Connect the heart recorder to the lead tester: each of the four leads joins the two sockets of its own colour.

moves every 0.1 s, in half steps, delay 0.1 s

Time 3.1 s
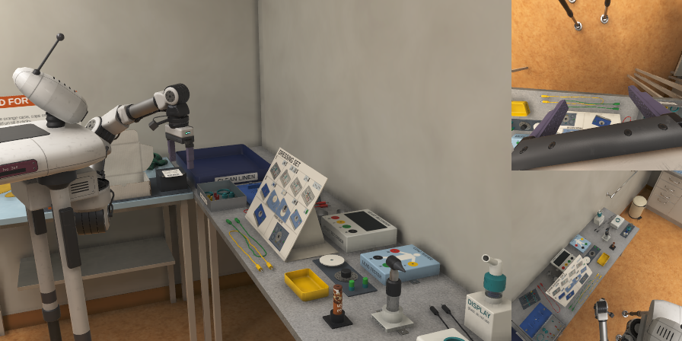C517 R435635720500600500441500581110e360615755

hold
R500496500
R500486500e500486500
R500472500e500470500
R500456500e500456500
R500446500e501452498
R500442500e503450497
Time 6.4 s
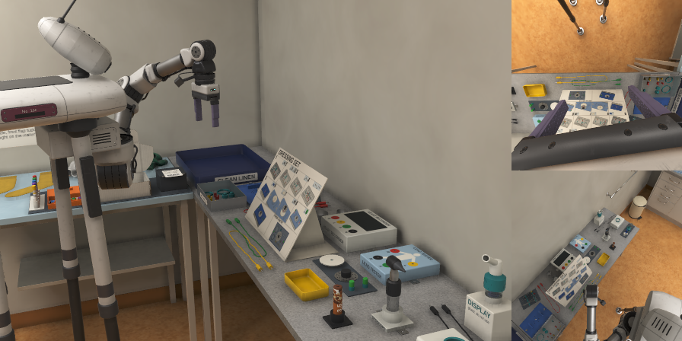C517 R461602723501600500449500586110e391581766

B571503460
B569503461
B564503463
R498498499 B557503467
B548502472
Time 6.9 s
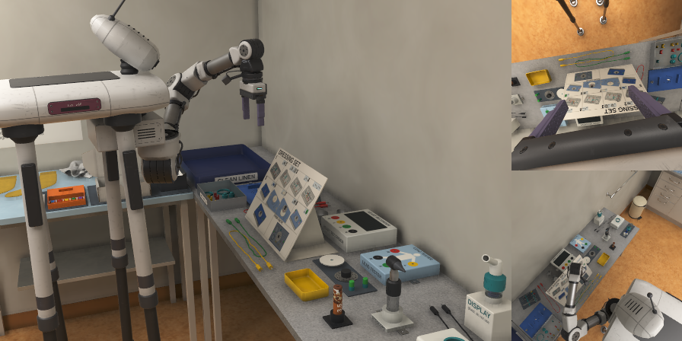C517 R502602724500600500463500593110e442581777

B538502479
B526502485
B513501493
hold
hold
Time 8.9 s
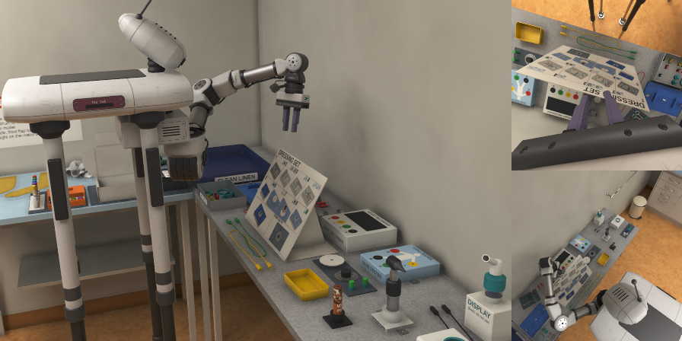C517 R528618752487598483420500561026e452590785

R529550583487452510500
R531550584486452507500
R531552584485452505500
R531552584485452503500
R531554584485452503500
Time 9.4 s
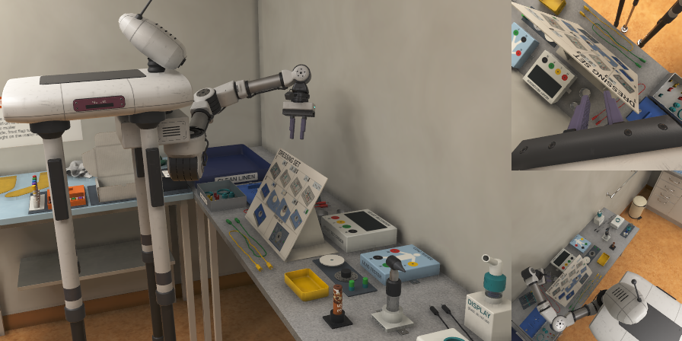C517 R535629771491594467404500527026e453598788

R529554580484452500500
R527556573484452500500e498538512
R524556562486452498500
R523558553484452497500
R519560545485452496500
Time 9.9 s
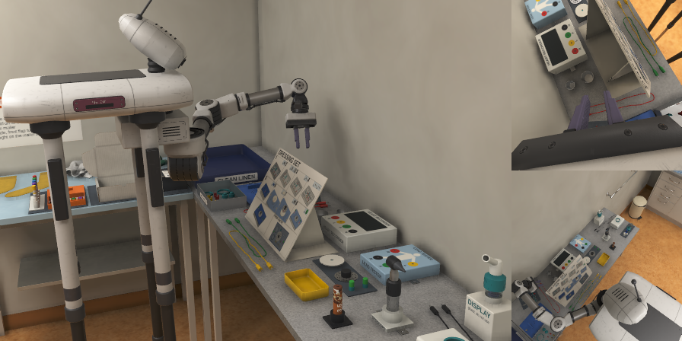C517 R542644792509587452402500481026e452611792

R517560538485452496500
R515560529485452493500
R513562522487452491500
R510564516488452490500
R508562509488452490500
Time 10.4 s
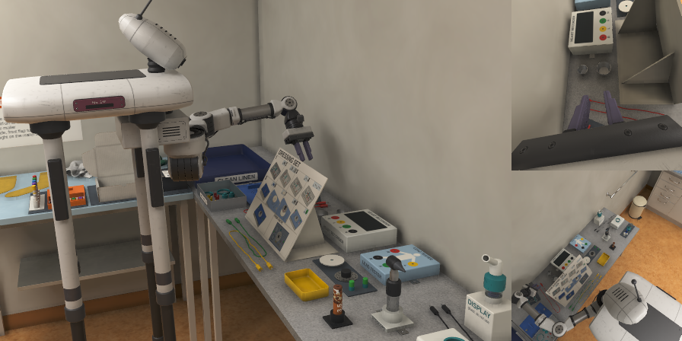C517 R546658800532580449416500446026e444620795

R506562505488452487500e429540500
R506564505490452487500
R505566507490450487500
R505566504492450485500
R503564505493452486500
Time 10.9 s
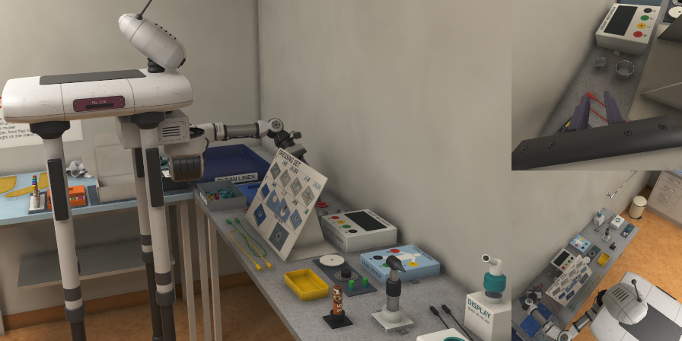C517 R548676802561570463449500414026e425633794

R505564504495454485500
R510564506496458486500
R516564503498464487500
R518548500499478492500
R515532497
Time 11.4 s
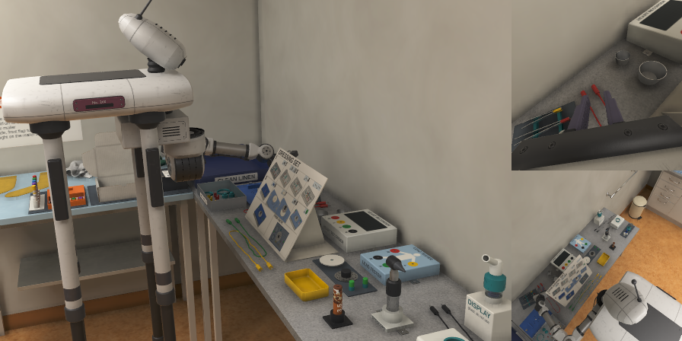C517 R550691803577561484480500402026e418636792

R511516499
hold
hold
hold
hold
R506506500
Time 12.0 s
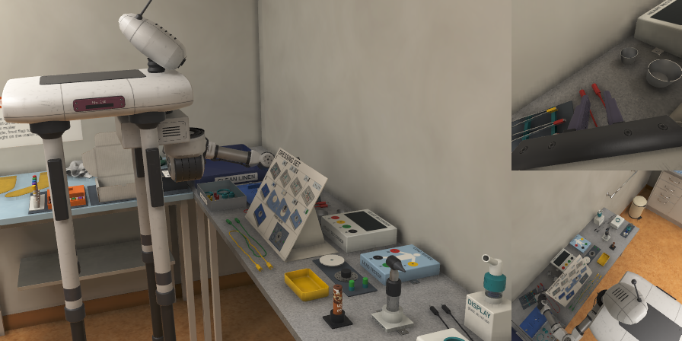C517 R552695803579560487484500401026e420638793

R514514499
R525526498
R535532499
R538536498
R538534495
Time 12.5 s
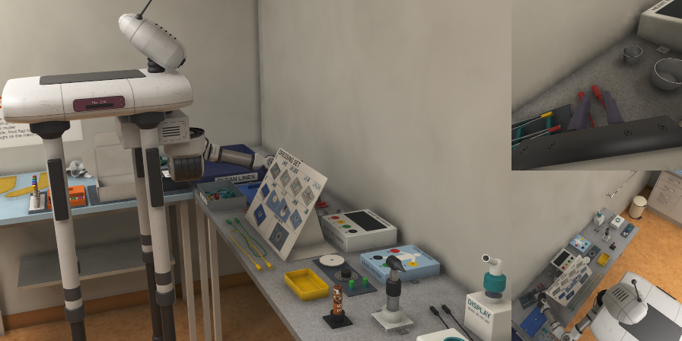C517 R557699803579560487483500401026e425640793

R529526496
R521518497
hold
R503502500
R503502500500500500474
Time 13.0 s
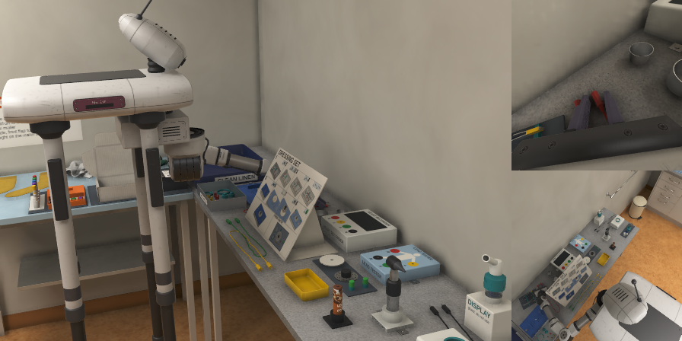C517 R563705802579560487484500401026e432644794

hold
hold
hold
hold
hold
hold
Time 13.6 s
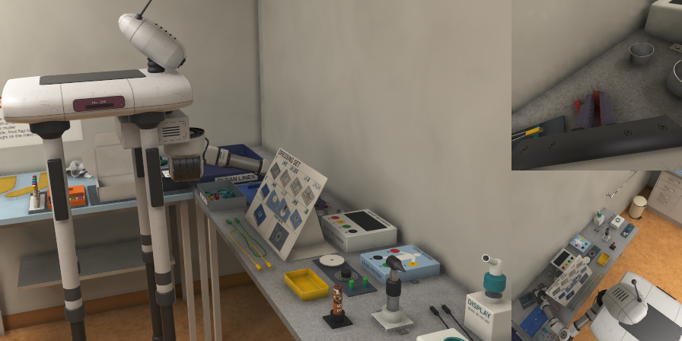C517 R563705802579560487484500401012e432644794

hold
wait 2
R500488500
R502472501
R505442510500504506500
R509426518501508511500
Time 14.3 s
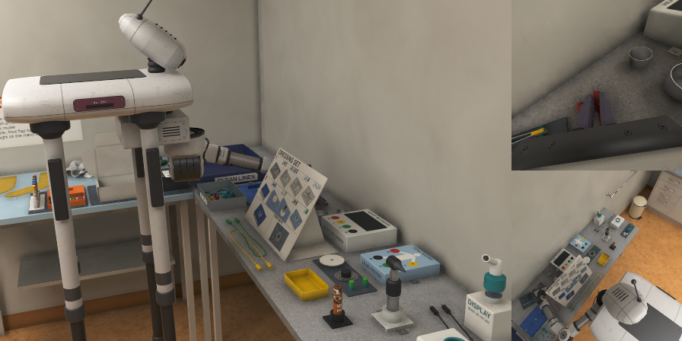C517 R564700802578561486483500401011e432640794

R518428534504516520500
R523448541506522526500
R525460526510522532500
R523468498511520533500
R520472467514516536500
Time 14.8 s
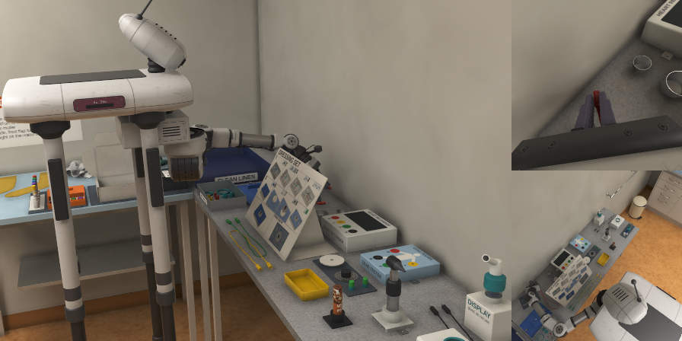C517 R569686808560577479467500406011e448628795

R515478445514514536500
R514480425516514537500
R510484414516512537500
R511482404517510538500
R510484401519510537500
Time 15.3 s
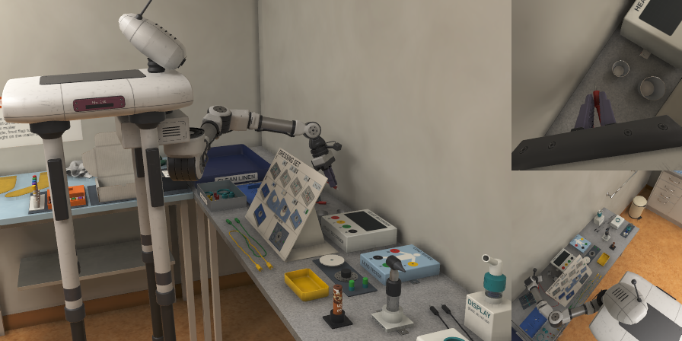C517 R572682792534593484458500409011e462614791

R510484398519510537500
R506484400517510535500
R505484405518512534500e581478451
R503484410520512535500e578488448
R499488415521512534500e579496447
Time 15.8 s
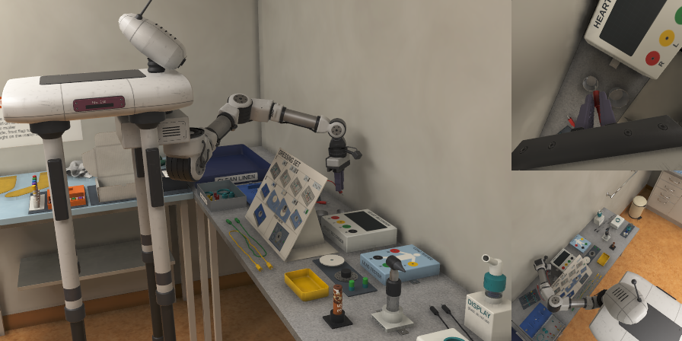C517 R574678767503600498449500414011e482602780

R496488421523514532500e574504447
R491490430523514532500e568510448
R486490439523516532500e564502444
R482490448522516529500
R479492453524518528500
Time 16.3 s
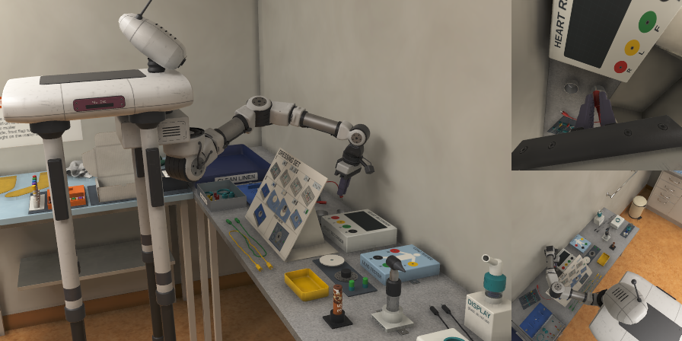C517 R572675749476595519439500421011e500602766

R478494458524518528500
R480496459524518528500
R481508463523518525500
R483524467520516520500e536508452
R490534481512510513500e524510465
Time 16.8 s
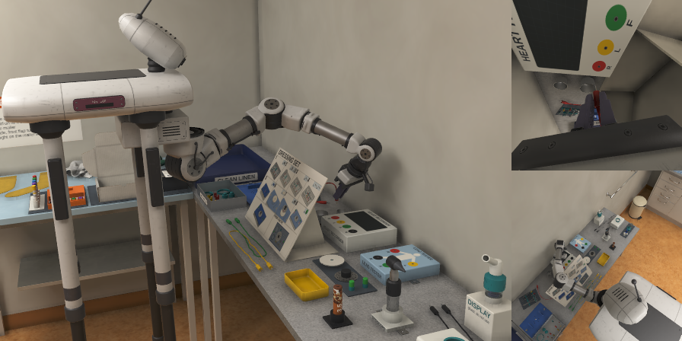C517 R567675739461582542428500431011e511602753

R495532493
R500520500
R500508500
hold
hold
hold
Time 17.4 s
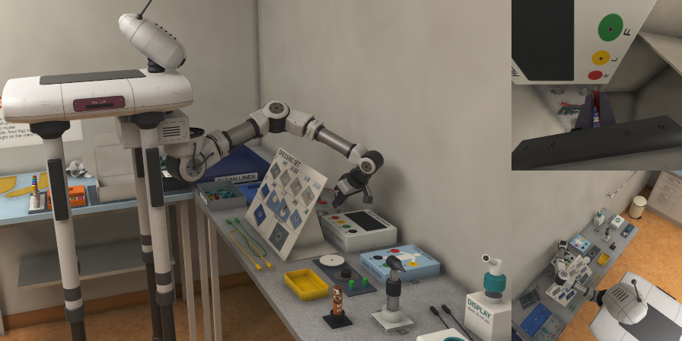C517 R566681737459579546426500433011e515604749

R500504497
R501510493
R499516492
R500518494
R500518497
R500518500
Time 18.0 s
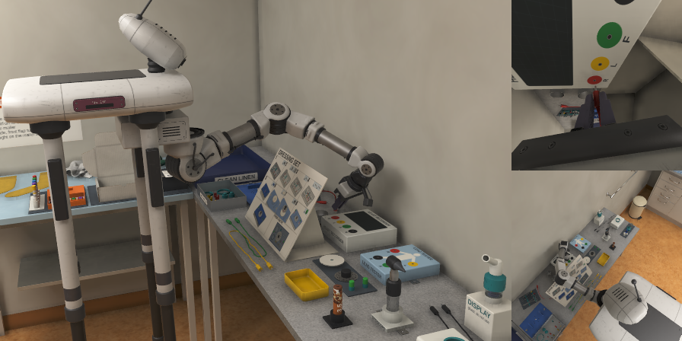C517 R566683736459579546426500433011e516605748

R500516500
R500516500
R500518500
R500520500498500499500
R500526500
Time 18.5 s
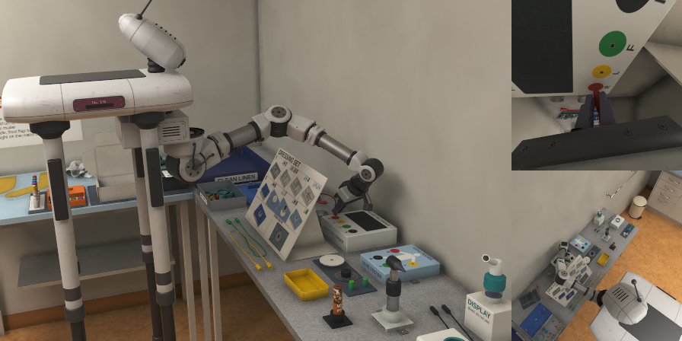C517 R566687736459579546426500433011e517608748

R500528500497500497500
R500532500495500496500
R500534500494500495500
hold
hold
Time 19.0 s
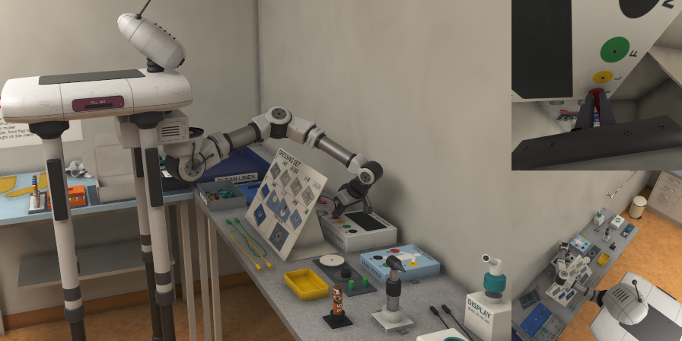C517 R566689736459579546426501433011e517609749

R502520501496500499500
R502512501497500500500
R502504501499500502500
R502498501
R502496501
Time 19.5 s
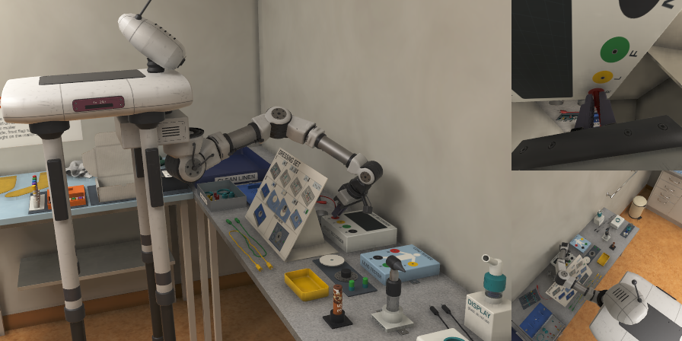C517 R566689736459579545426500433011e517609749

R502496501500500500500
hold
hold
R500496500500500500511
hold
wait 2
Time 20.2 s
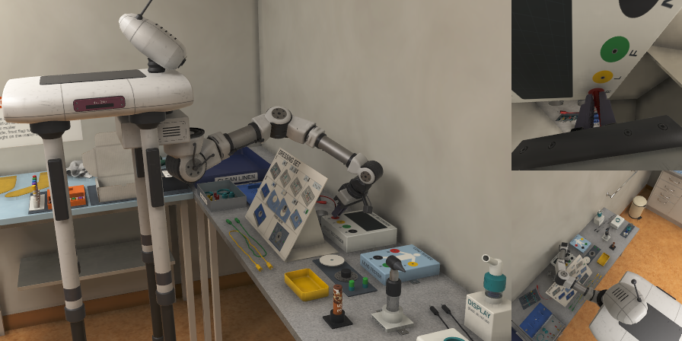C517 R566689736459579545426500433014e516609749

hold
hold
R504496498
R508486494
R514466486498500499500
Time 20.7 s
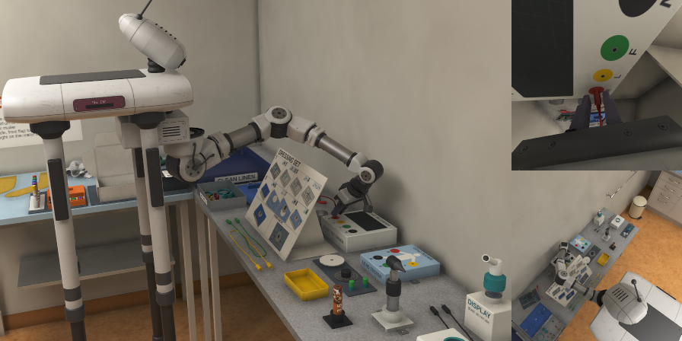C517 R566688735459579545426500433022e516608749

R525444479492498494500
R531436482486494486500
R531444492478490479500
R520464514474488475500
R509480539474488472500
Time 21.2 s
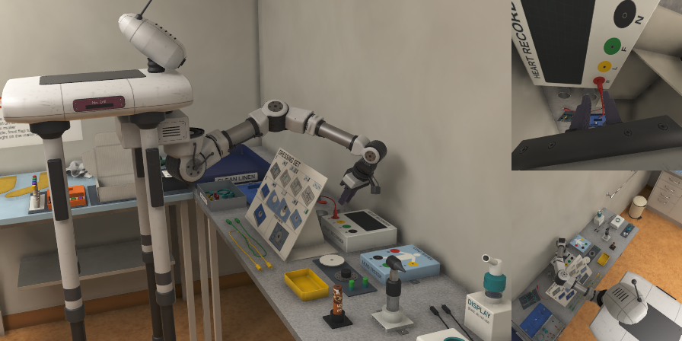C517 R573675733468589532430500429022e512602751

R497492563474486472500
R488498576474486472500e417506598
R482502587475488471500e406518601
R478508594475488471500
R477508598476488469500
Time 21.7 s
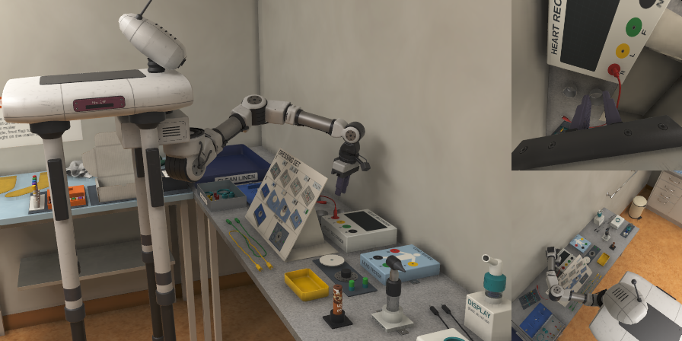C517 R571674749487599511437500422022e496601770

R477510601476488469500
R476510603479488469500
R474512601479488469500
R475514597479488469500
R477516596479486469500
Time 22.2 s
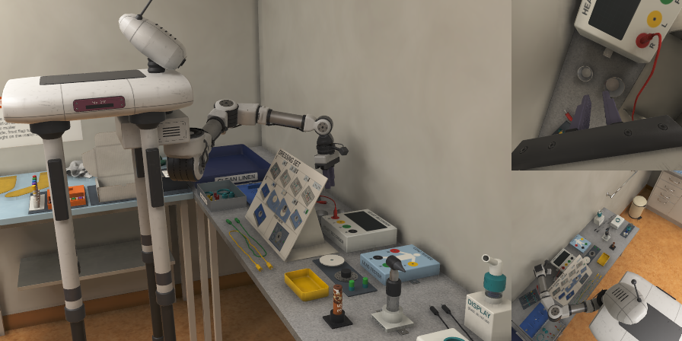C517 R564677777516598490446500416022e465610789

R478518594480486468500
R476522590482486466500
R476528584483486467500
R475534579483484467500
R478538573484484466500
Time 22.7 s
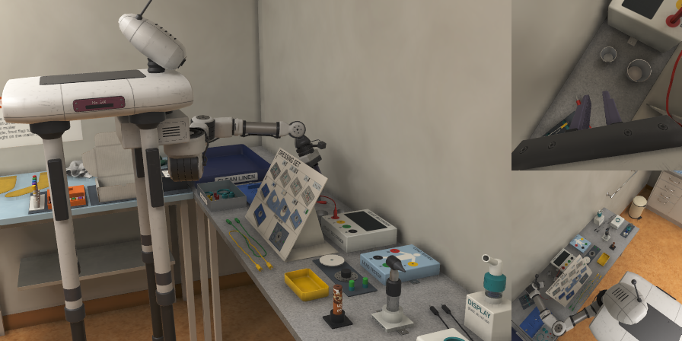C517 R558682798542589480456500410022e447623795

R477542570486482467500
R481546563487484468500
R489552553489486473500
R499550538493490478500
R507540516496494489500
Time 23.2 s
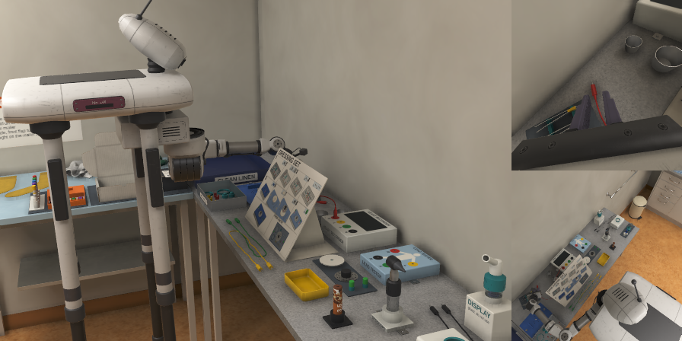C517 R554693814566572478468500405022e431644794

R509524502
R508512496
hold
hold
hold
hold
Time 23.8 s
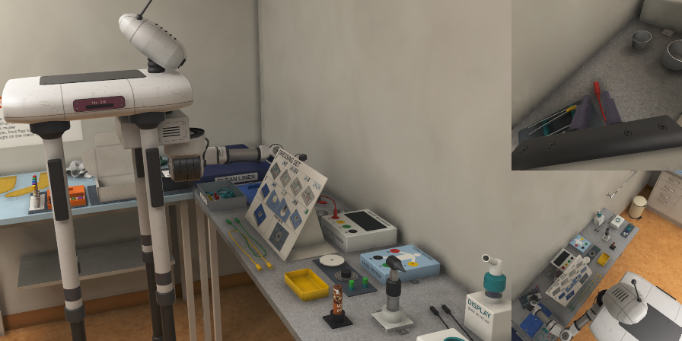C517 R555697815569570478470500405022e432650793

hold
R507506498
R515514495
R527526489
R534532487
R533530489
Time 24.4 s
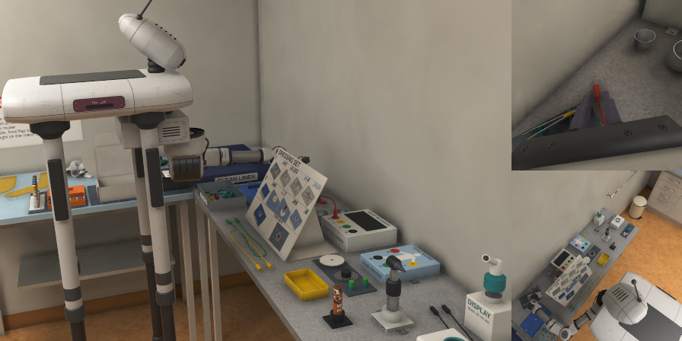C517 R560702813569570478470500405022e436652793

R522524493
R511512496
hold
hold
R500500500500500500478
hold
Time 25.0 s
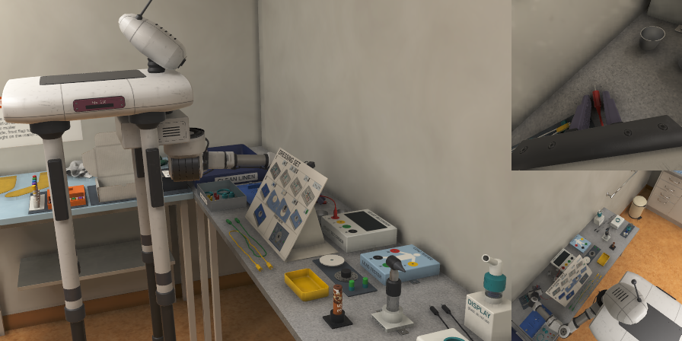C517 R563705812569570478470500405022e439653793

hold
hold
hold
hold
R500488500
R500470500
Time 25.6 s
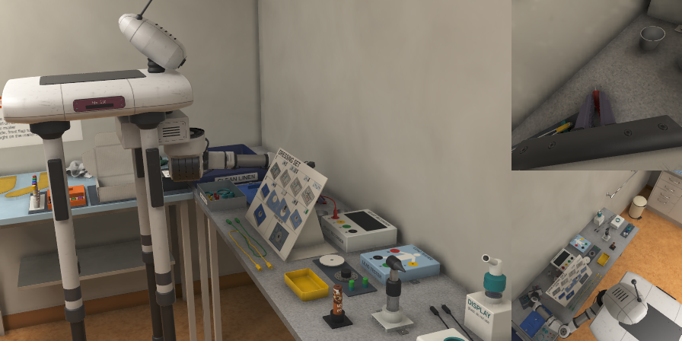C517 R563705812569570478470500405011e439653793

R500442497500502500500
R499420492502504501500
R500402479502510504500
R502396467502516507500
R502394457504520508500
